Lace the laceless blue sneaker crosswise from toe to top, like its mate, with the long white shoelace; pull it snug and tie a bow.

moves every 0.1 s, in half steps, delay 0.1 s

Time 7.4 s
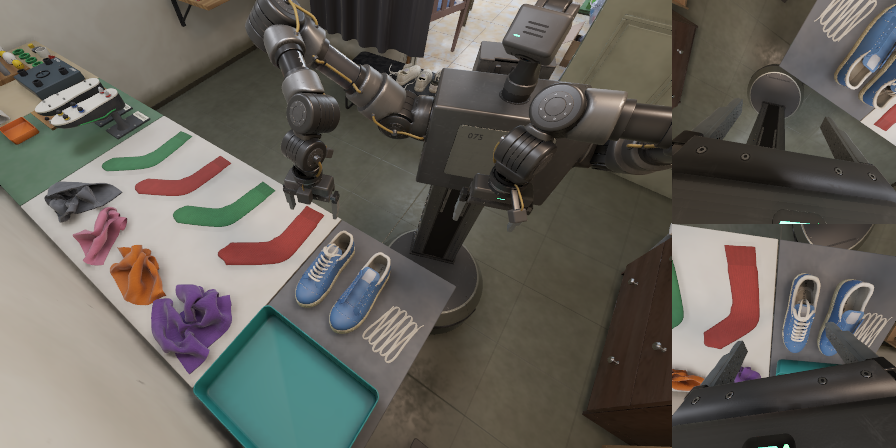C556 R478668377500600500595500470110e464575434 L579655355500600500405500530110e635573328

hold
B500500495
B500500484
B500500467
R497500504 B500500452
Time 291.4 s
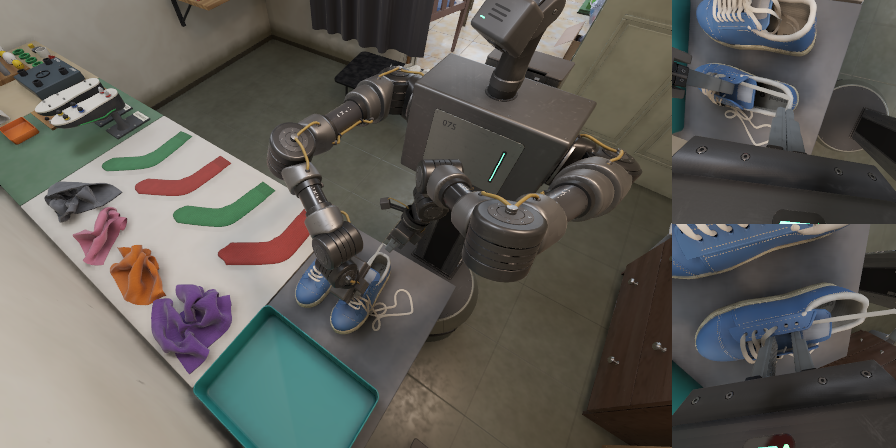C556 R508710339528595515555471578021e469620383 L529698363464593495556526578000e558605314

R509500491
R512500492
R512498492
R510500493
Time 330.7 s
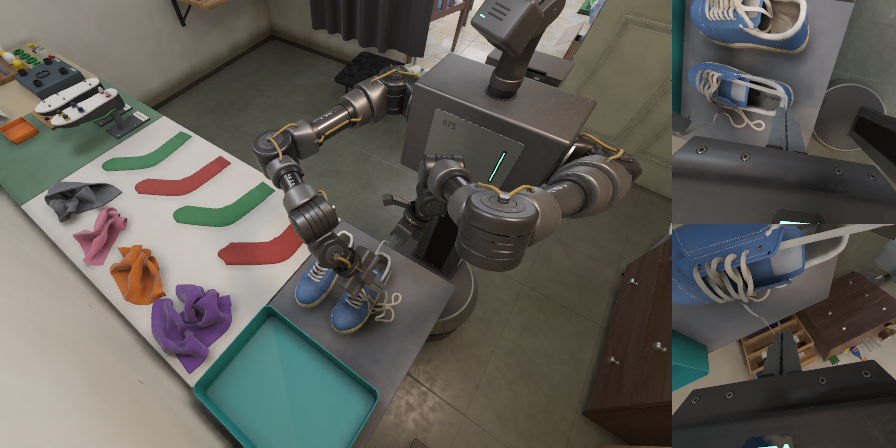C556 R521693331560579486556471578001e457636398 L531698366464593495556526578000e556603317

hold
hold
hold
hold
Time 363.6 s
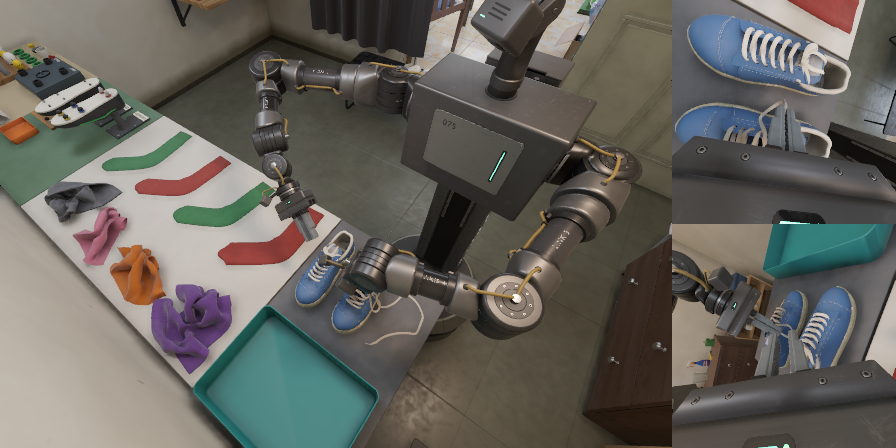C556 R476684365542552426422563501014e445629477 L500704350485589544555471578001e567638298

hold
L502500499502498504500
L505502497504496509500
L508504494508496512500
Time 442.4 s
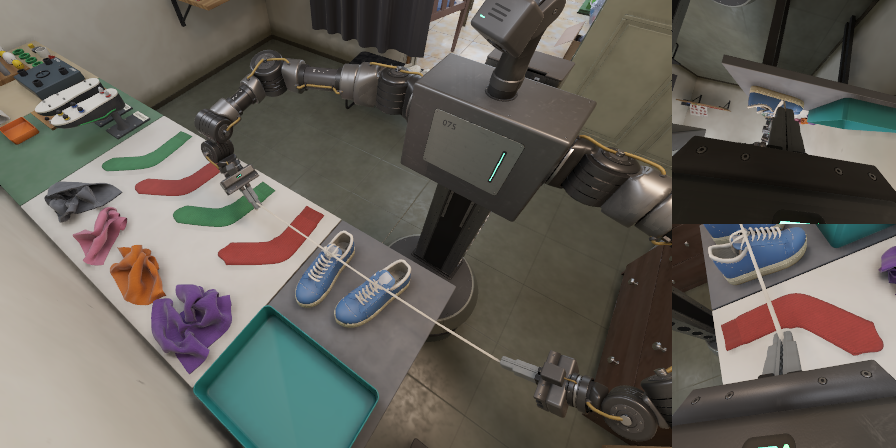C556 R428701407548570448427500432001e445629479 L587699287435557549439499420000e684628284

hold
hold
hold
hold
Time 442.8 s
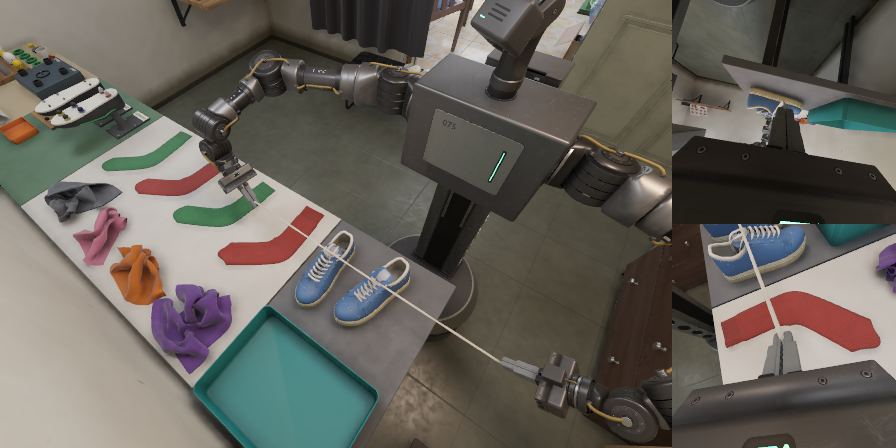C556 R427701408548570448427499432001e445629478 L587699287435557549439499420000e683628284

hold
hold
hold
R497500504 L505500497
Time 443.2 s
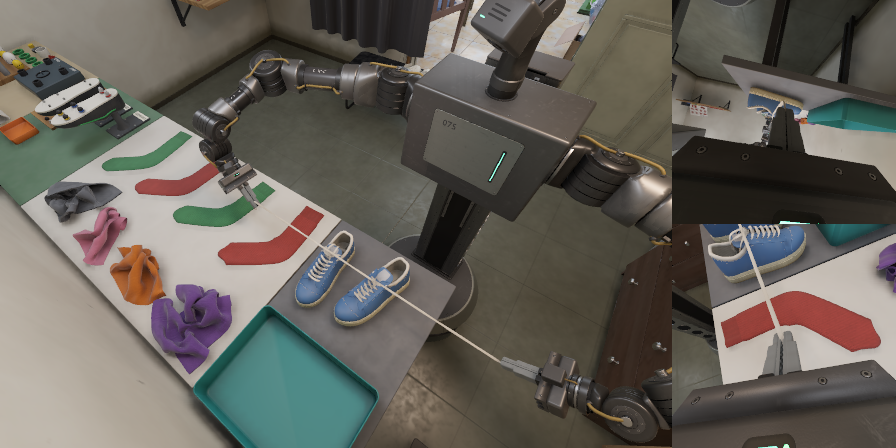C556 R427701408548570448427500432001e445629478 L587699287435557549439499420000e683628284

R496500504 L509498496
hold
hold
hold
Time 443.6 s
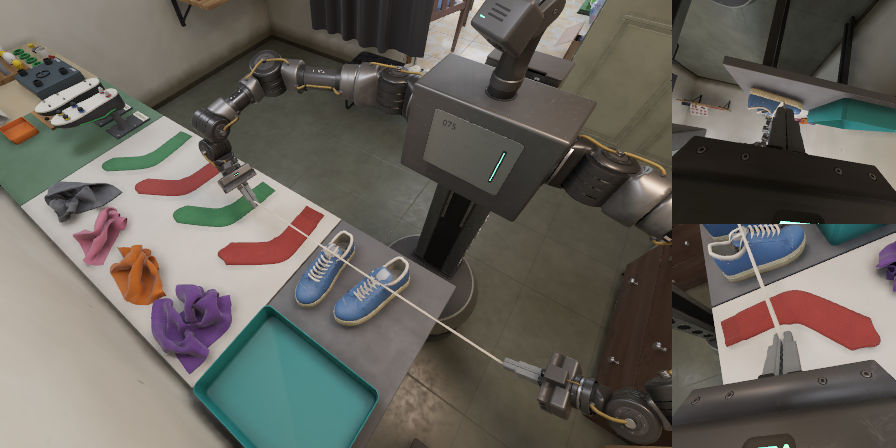C556 R426701409548570448427500432001e445629478 L589699286435557549439499420000e684628284

hold
hold
hold
hold
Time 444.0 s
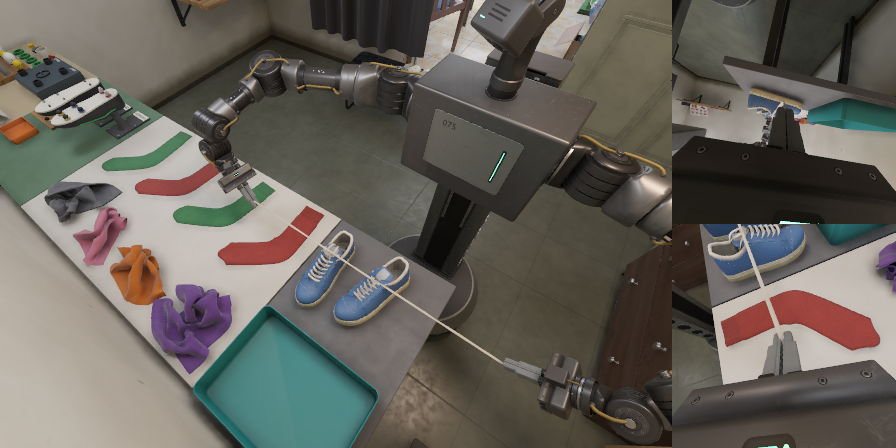C556 R426701408548570448427500432001e445629478 L589699286435557549439499420000e684628284

hold
hold
hold
hold
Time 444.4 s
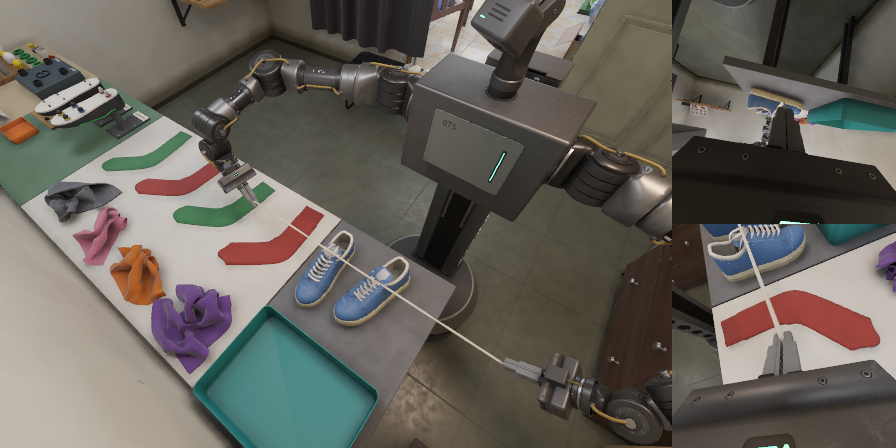C556 R426701408548570448427500432001e445629478 L589699286435557549439499420000e684628284

hold
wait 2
L506500495
L511500490
L512500492
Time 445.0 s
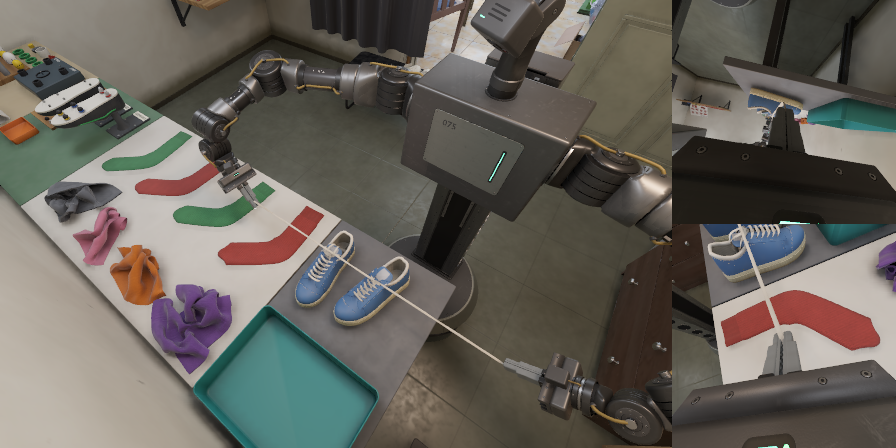C556 R426701408548570448427500432001e445629478 L589699286435557549439499420000e684628284

hold
hold
hold
L506498495
L513498489
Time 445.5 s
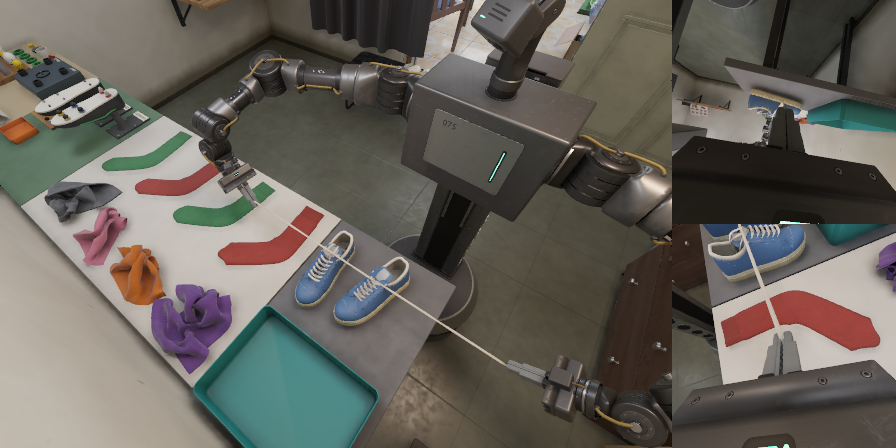C556 R426701408548570448427500432001e445629478 L590699285435557549439500420000e685628285

L513498489
hold
hold
hold
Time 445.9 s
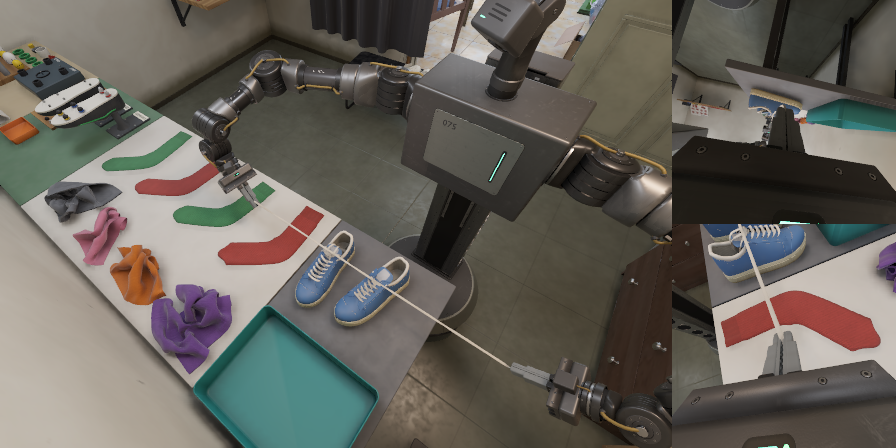C556 R427701408548570448427500432001e445629478 L592699284434557549439499420000e686628285

hold
hold
hold
hold
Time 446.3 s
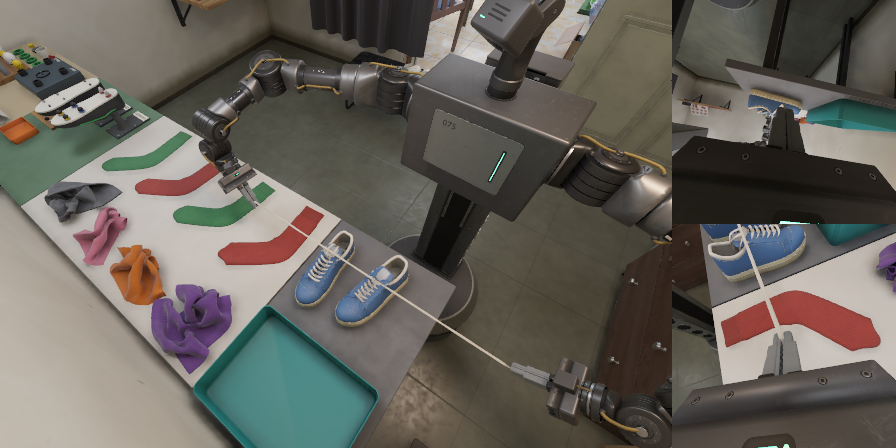C556 R427701408548570448427500432001e445629478 L592699284434557549439499420000e686628285

hold
hold
hold
hold
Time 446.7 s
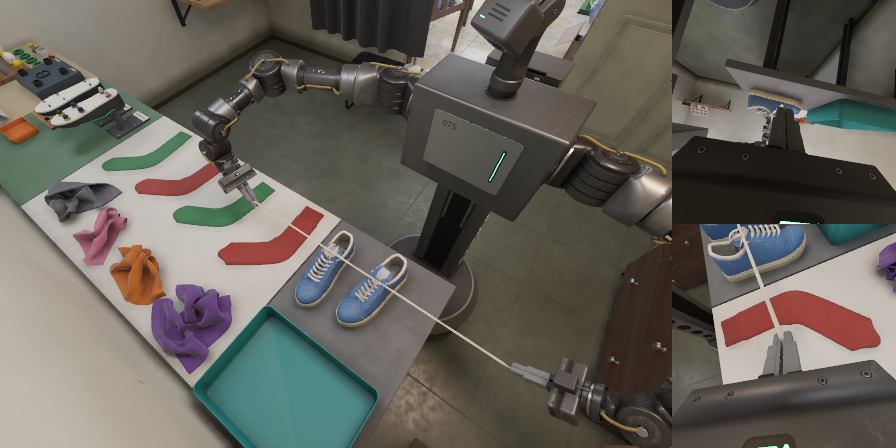C556 R427701408548570448427500432001e445629478 L592699284434557549439499420000e686628285

hold
hold
hold
hold
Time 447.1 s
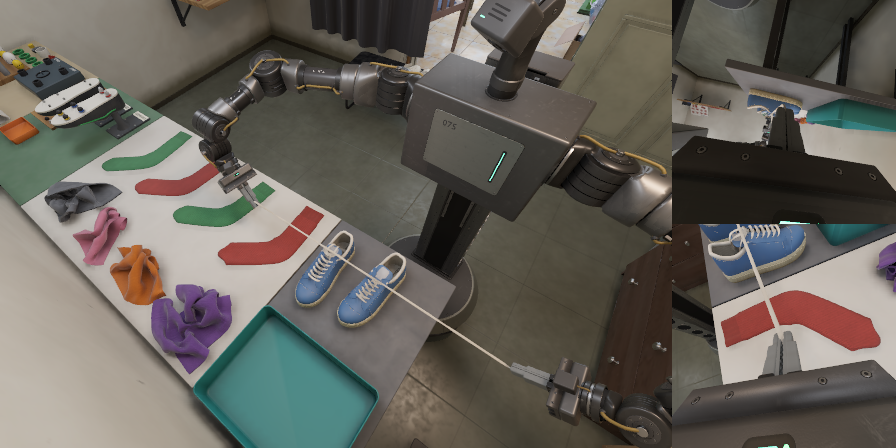C556 R427701408548570448427500432001e445629478 L592699284434557549439499420000e686628285

hold
hold
hold
R498496501 L502496499
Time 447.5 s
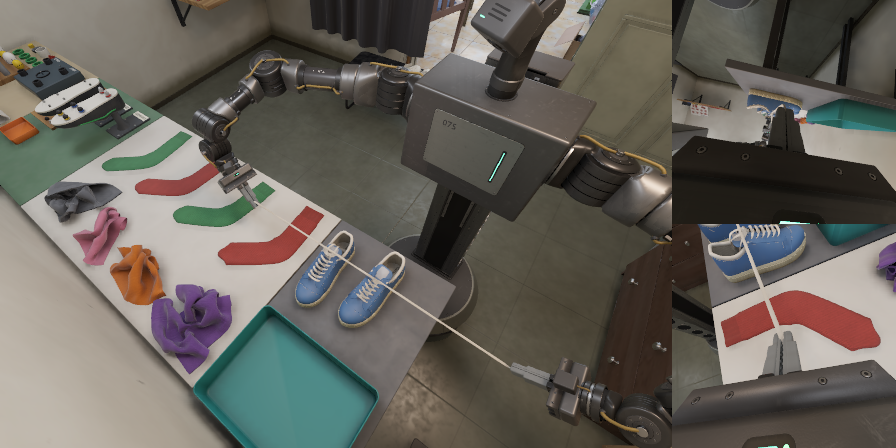C556 R427701408548570448427500432001e445629478 L592699284434557549439499420000e686628285

R498492501 L500494500
R498488501 L500488500
R499484503 L500486500
R498478501 L500480500
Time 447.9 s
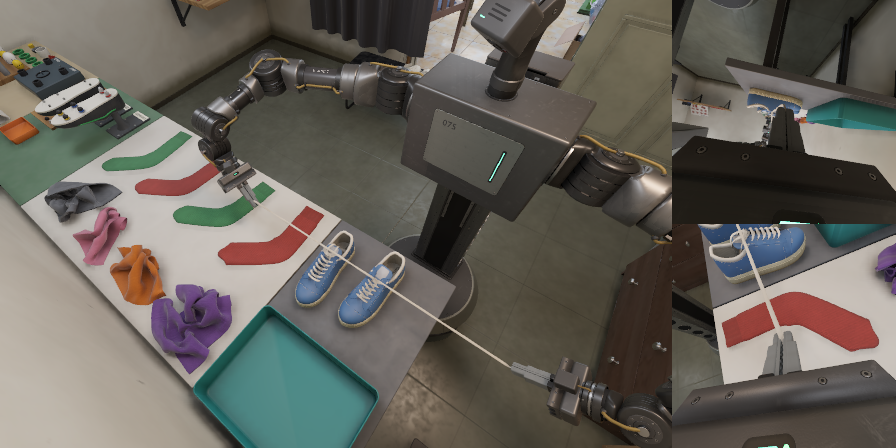C556 R427699408548570448427499432001e445629478 L592698284434557549439499420000e686628285

R498474501 L498478501
R498472501 L498476501
R498474501 L498476501
R496476502 L496478500
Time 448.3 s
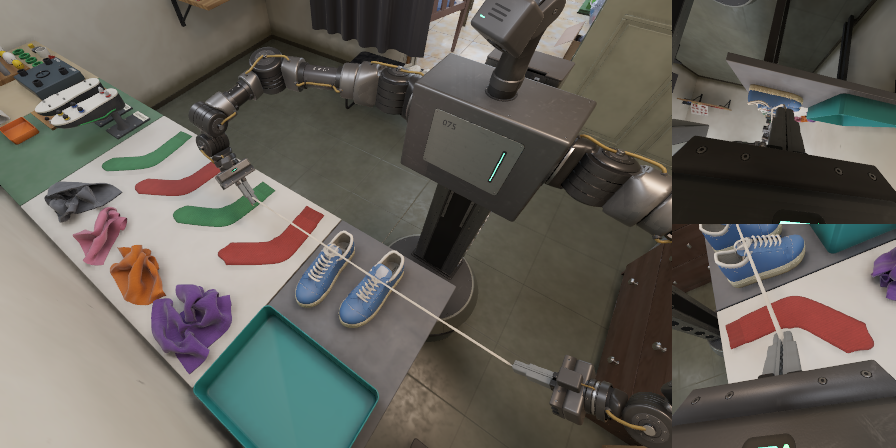C556 R427695408548570448427499432001e445627479 L591694284435557549439499420000e687627286

R495480503e503482496 L496484502
R491484504e500478496 L495488503
R489488505 L493492504
R488492508 L493496504
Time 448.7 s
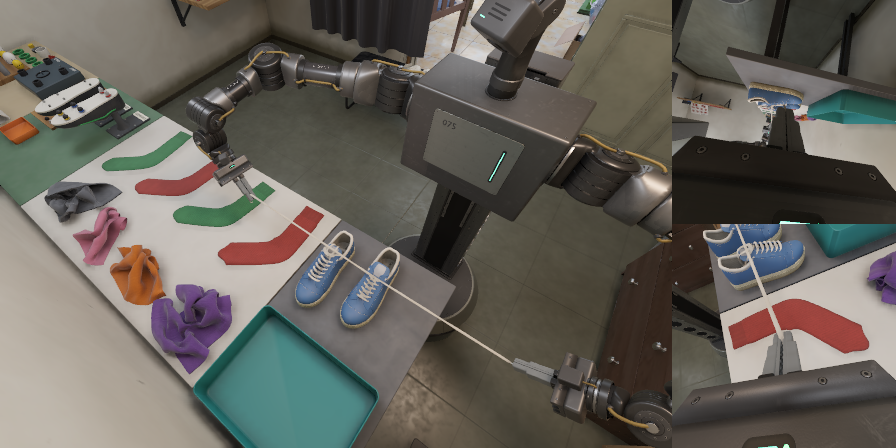C556 R426691408548570448427499432001e445624478 L590691285434557550439499420000e687627286

R488494508 L493498504
R487494509 L491498504
R487494509e498486492 L491498504
R488494508 L493500504
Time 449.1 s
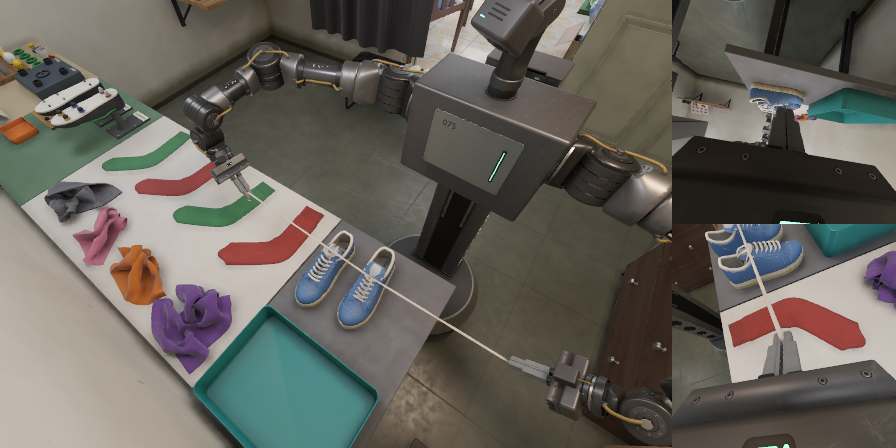C556 R424690409548570448427500432001e445623477 L588690286434557550439500420000e686626286

R489494505 L495500503
R491496504 L496500502
R494498505
R496498504
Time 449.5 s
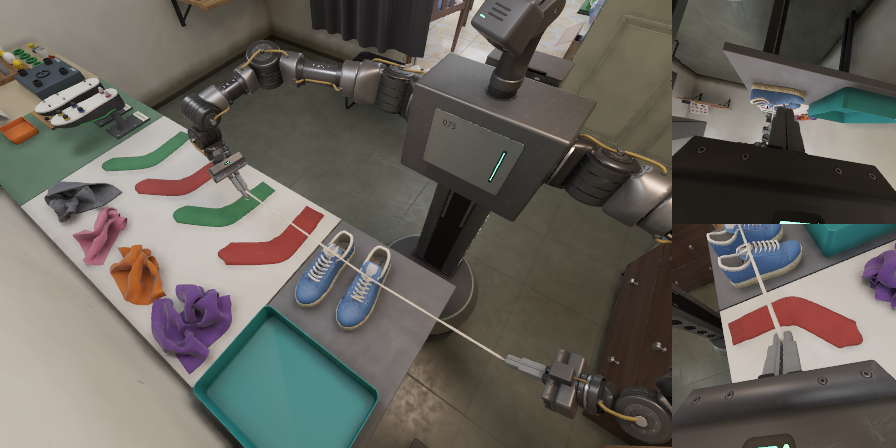C556 R422690410548570448427499432001e445621476 L586690287434557550439499420000e685626285

L502498499
hold
hold
hold
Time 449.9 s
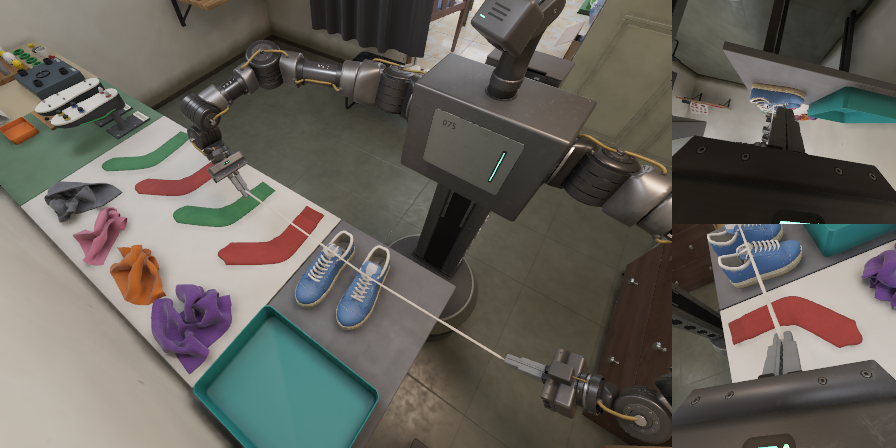C556 R422690410548570448427499432001e445621476 L586690287434557550439499420000e685626285

R502492499 L498490505
R507484496 L494478514
R515470490 L486458530
R521460485 L479444542
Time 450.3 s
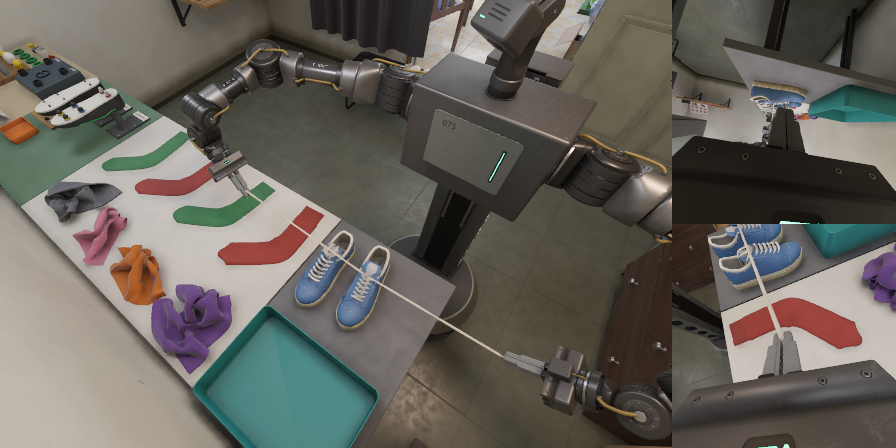C556 R423688409548571448427500432001e445621476 L585688288434557549440499420000e685626285

R528450479 L469426554
R533444477 L463418561
R536440473 L461410564
R538440472 L462410566
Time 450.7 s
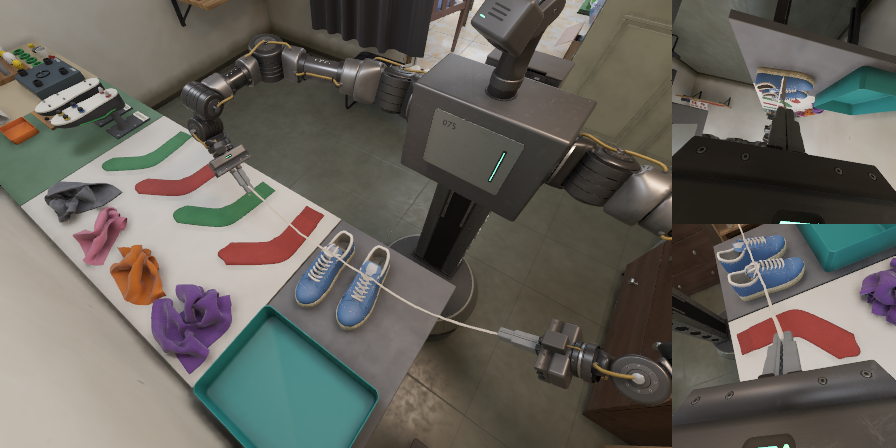C556 R429678405548571448427499432001e446619480 L579673299435558549440499420000e686624286

R537440470 L459412565
R534438470503498501500e505470502 L454420565e470460484
R534438470e504466496 L446438563e452456479
R534440470503498501500 L439458562
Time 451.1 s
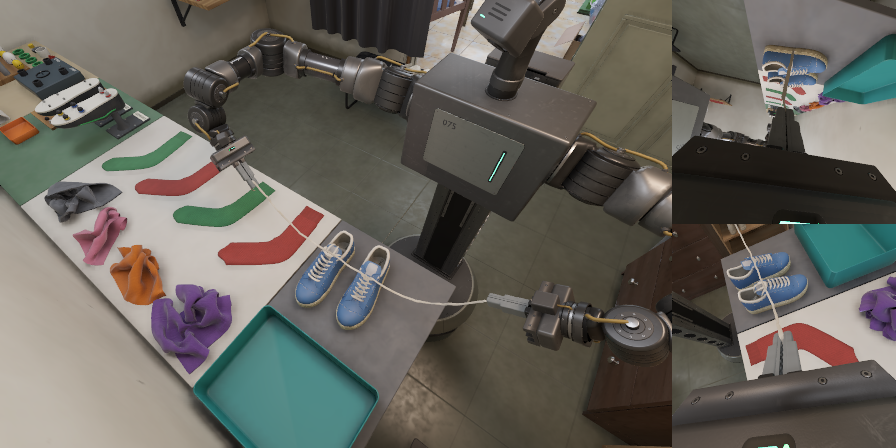C556 R436666400548571449427500432001e447615482 L570657311435558549440499420000e682618284

R536442469501498502500 L427486559502498499500
R534440470501498502500 L415504558
R534440470501498502500 L407524555
R533440468503498501500e502464481 L404532555e373488470
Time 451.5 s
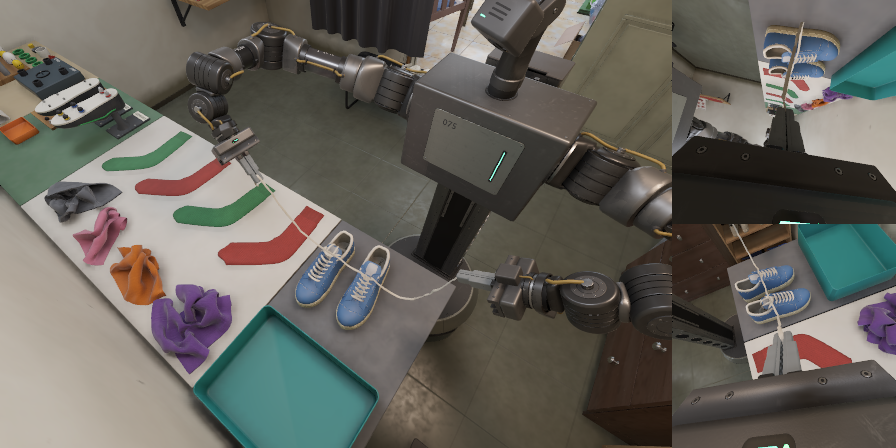C556 R442655394547573450428499431001e448610480 L556655323435558549440500420000e666611278

R535440467504496503500e505456479 L404536555e369496474
R536438469e505456479 L411538549499500503500e376502484
R537440470501498502500 L428544536499502503500
R534440470501498502500 L451552518
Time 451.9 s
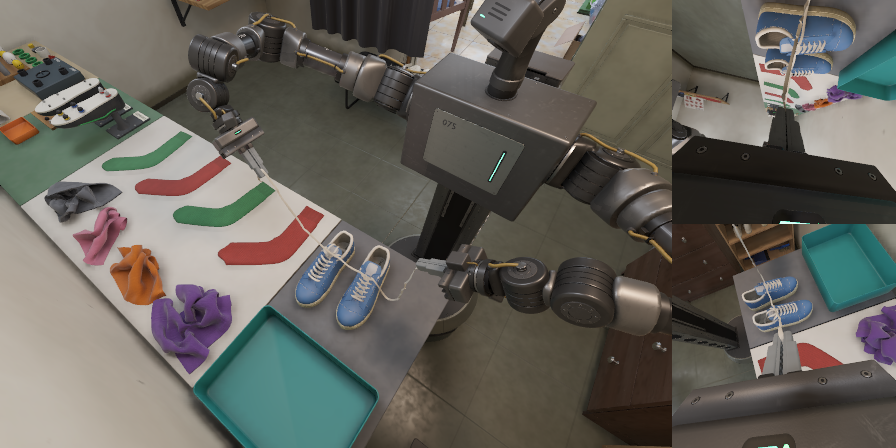C556 R449643388547574452429500429001e448603477 L538661333435558549440500420000e642609272

R534440470503498501500 L484562495500504500500
R537438466504498503500e510454470 L513570476500506500500
R539440467e514450475 L543578461500510500500
R540444469501498502500 L562582458500512500500
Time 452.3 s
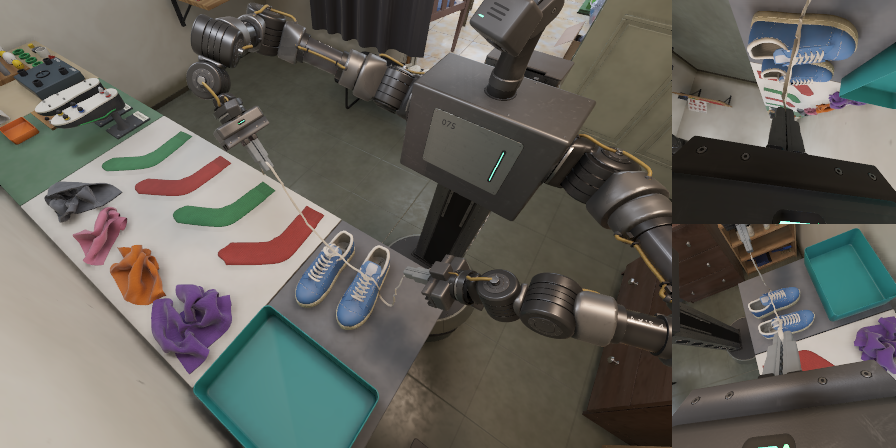C556 R455632382546576454430500429001e449595472 L535674332437558551437500422000e634617271

R541452470501498502500 L572584470497514499500
R542460472501500502500 L572584487493514495500e545530500
R544468471503500501500 L570586505488516490500e522518500
R545474473503502501500 L567586522486516485500e499510498
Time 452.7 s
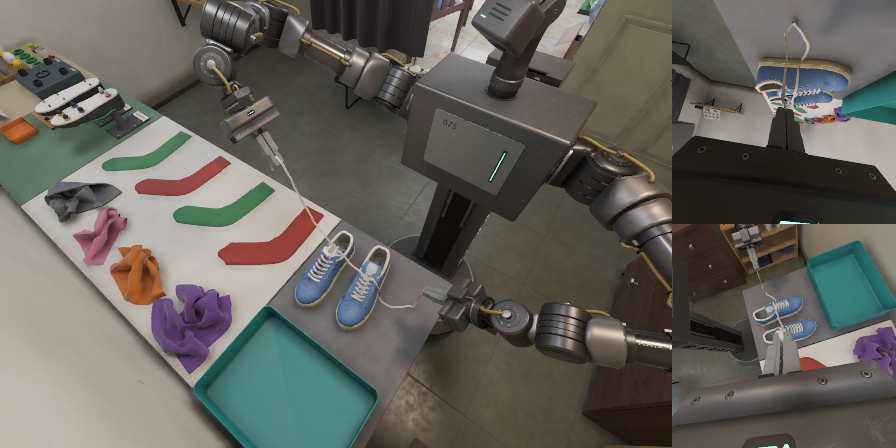C556 R464622376546577455430500428001e452588467 L549690327443560555430499428000e645626271

R547478472 L561588541482516482500e474516497
R548478471501502502500 L554588554479514481500
R549478473501502502500 L540588563481512485500
R551478472501502502500 L531588567487508487500
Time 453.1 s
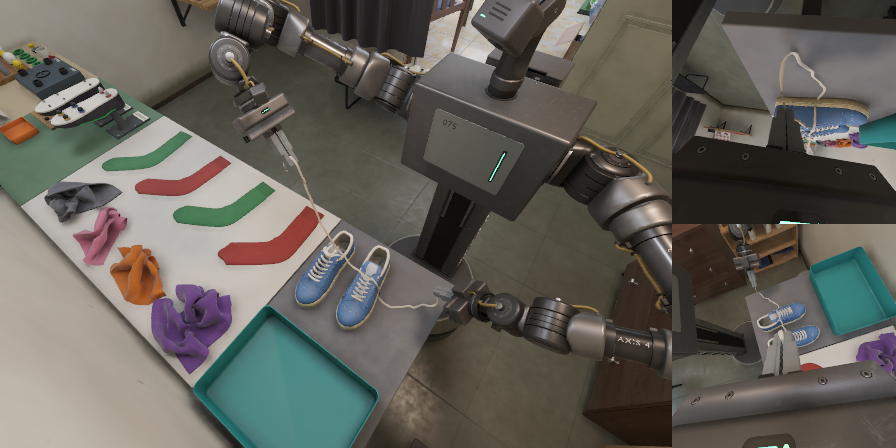C556 R473618370544578456430500429001e452585463 L560707335455572553423499436000e642629270

R548480471 L520578562492504493500
R547480472501502502500 L511566553
R531486482 L504540531
hold
